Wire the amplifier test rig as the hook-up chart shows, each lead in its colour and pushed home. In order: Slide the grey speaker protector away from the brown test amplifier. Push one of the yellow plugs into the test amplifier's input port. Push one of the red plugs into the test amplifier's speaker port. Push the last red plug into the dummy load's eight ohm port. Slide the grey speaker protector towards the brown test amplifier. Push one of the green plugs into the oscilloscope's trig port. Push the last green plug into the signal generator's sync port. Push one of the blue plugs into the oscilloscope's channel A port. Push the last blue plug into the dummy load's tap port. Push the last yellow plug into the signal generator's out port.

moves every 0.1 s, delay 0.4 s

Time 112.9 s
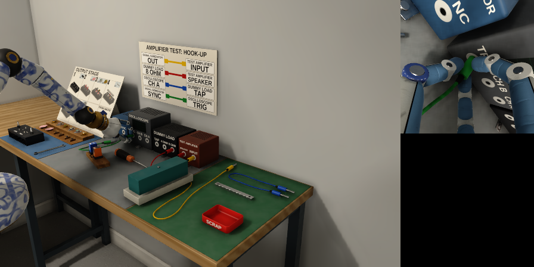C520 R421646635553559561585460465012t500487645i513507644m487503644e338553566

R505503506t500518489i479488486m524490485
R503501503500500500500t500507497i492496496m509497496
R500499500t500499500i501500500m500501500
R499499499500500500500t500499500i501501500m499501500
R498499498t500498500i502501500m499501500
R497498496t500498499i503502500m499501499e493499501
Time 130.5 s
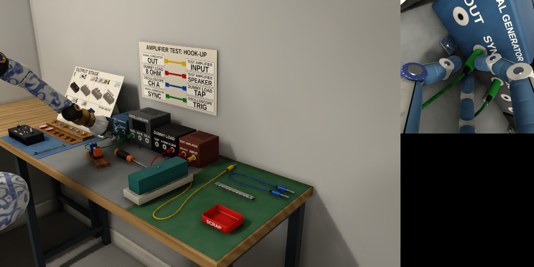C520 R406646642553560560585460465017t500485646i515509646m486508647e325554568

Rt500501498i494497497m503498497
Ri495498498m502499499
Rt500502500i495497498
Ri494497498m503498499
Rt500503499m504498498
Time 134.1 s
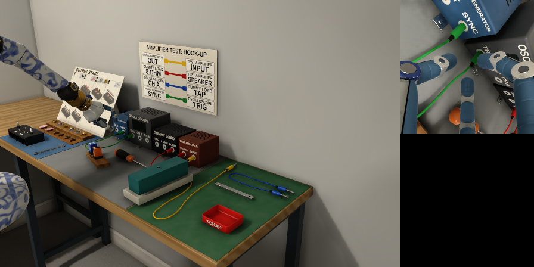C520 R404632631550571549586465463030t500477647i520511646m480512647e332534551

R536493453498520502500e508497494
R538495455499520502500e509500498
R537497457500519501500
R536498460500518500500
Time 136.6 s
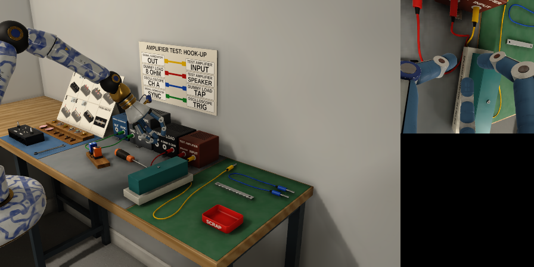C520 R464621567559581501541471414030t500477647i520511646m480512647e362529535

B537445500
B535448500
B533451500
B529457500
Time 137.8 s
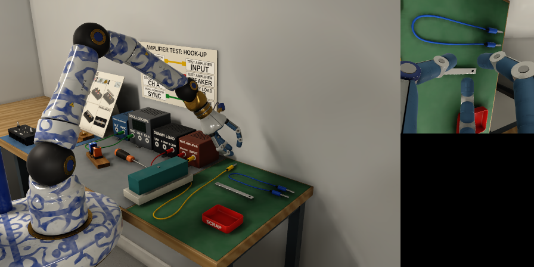C520 R527622541559581501542471414030t500477647i520511646m480512647e428529507

hold
hold
R504502499500502499500
R509504497500505499500
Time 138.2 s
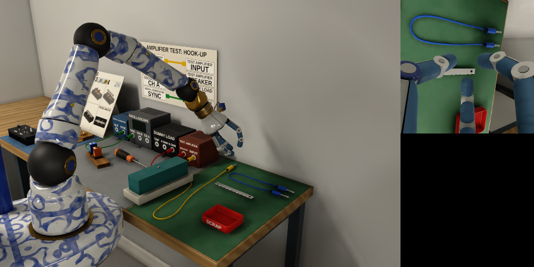C520 R527622541559581501542471414030t500477647i520511646m480512647e429529507

R515508495500509498500
R521512493499514497500
R528516491499518495500
R534520489499522494500
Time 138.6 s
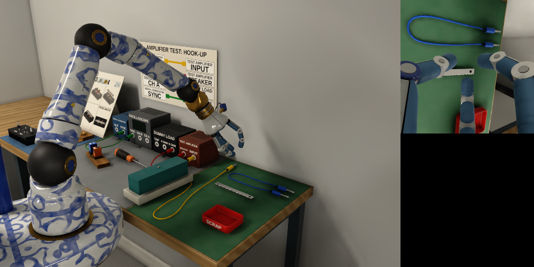C520 R529622540560580500539470413030t500477647i520511646m480512647e429530508

R535523488498523494500
R533525488498522494500
R527525490497519494500
R521524491497516494500
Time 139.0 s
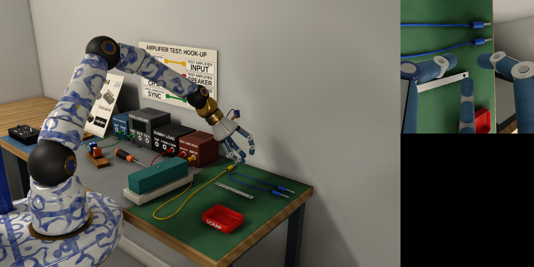C520 R539628537562577485517468407030t500477647i520511646m480512647e433539517

R514520493498512495500
R508517495498508497500
R504512497498505498500
R502508498499503498500
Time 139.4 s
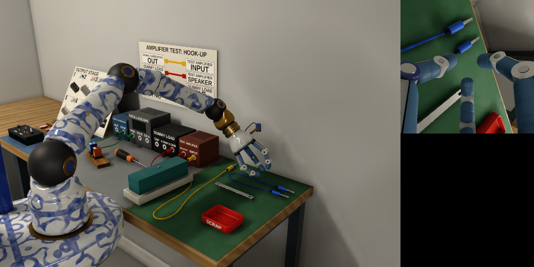C520 R552638531560571463485464408030t500477647i520511646m480512647e443560528

hold
R500500500500500500500
hold
R500500500
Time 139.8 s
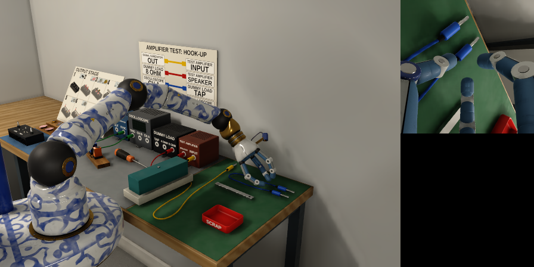C520 R555645529558567454473463411030t500477647i520511646m480512647e447572531

hold
R501501498
R503501497
R504502497
R504502497
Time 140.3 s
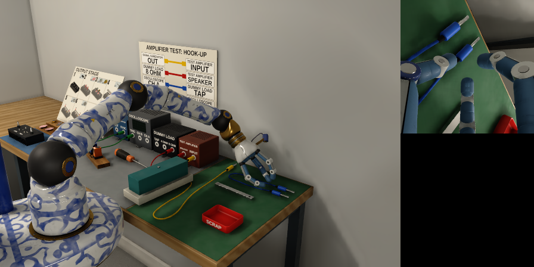C520 R555645529558567454473463411030t500477647i520511646m480512647e448573532

R504502497
R504502497
R504502497
R504502497
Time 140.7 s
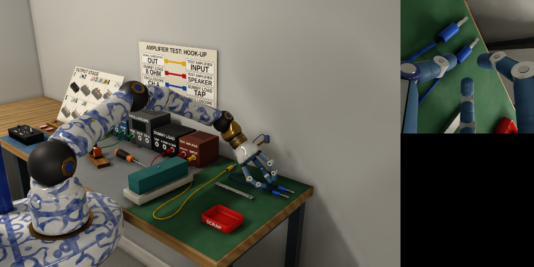C520 R557646528558567454473463411030t500477647i520511646m480512647e449574531

R503502496
R503502496
R504502496
R504502497
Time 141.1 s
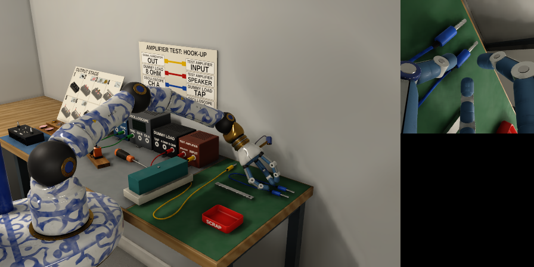C520 R558647527558567454473463411030t500477647i520511646m480512647e450575531

R504502497500499500500
R503502497
R502503498
R502504499
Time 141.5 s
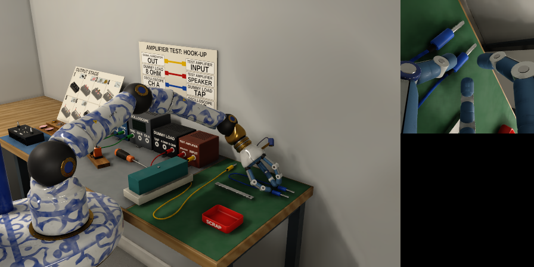C520 R560648525558567454473463411030t500477647i520511646m480512647e451575530

R501505499
R501505499
R501504500
R501504500
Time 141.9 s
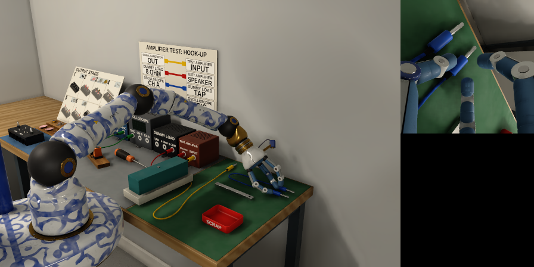C520 R561649524559567454473463411030t500477647i520511646m480512647e453576530

R500504499
R500504499
R500505499
R500500500500500500500m500499500
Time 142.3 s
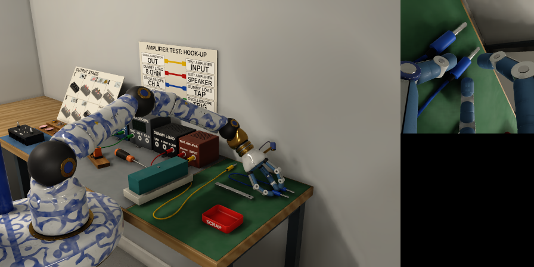C520 R562651524559567454473463411030t500477647i520511646m480512647e453577530

hold
R500500499m500499500
R500500499t500498501
hold
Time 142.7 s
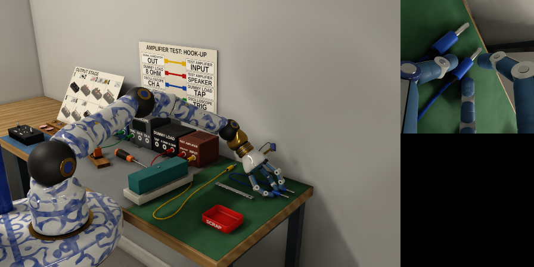C520 R562652524559567455473463411029t500479646i520511646m480513647e453578530

hold
R500501499t500500501i499500500m501499500
R500502499t500505500i496498500m504498500
Rt500505500m504498500
R500503499t500505500i496498500m504498500
R500503500t500501500i499500500m501499500
Rt500503499i495497498m505497498
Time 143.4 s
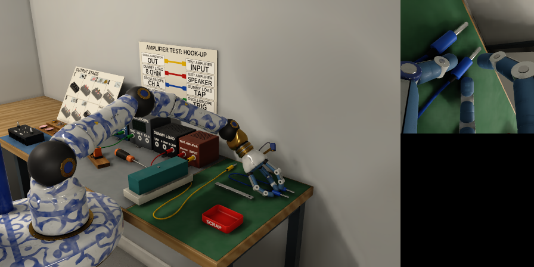C520 R562652524559567455473463411029t500478647i520511646m480511647e453578530

Rt500505498i493496497m507495497
hold
R500499499
R500496499
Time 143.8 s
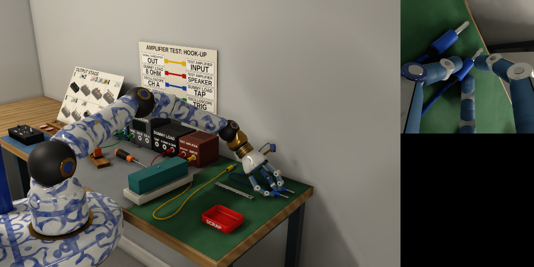C520 R562652524559567455473463411018t500485646i516509646m485510646e453578530

R500493500m502496498
R500490500t500502499i502501501m500497499
R500488500
R500485500
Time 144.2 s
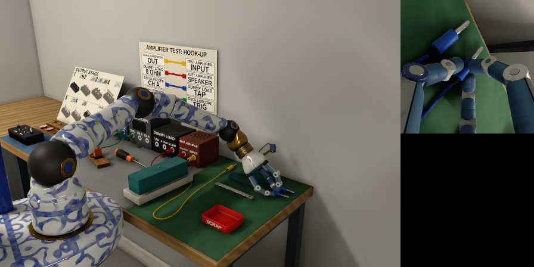C520 R562653524559567455473463411010t500486646i509506644m488509646e453578530

R500484500
R500485500
R500490500
hold
